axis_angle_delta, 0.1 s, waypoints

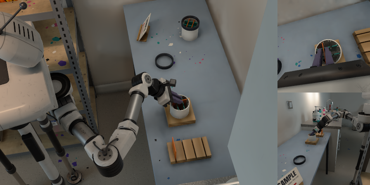R 723 -82 918, 67 -13 -73, -19 -98 0, 12. Base. Camera 335 -946 2300, 14 57 -81, 95 -32 -6

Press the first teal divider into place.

position: -0.2 -0.4 2.5; rotation: 0.09 0.00 -1.00 5.5
base: 0.0 0.0 0.0
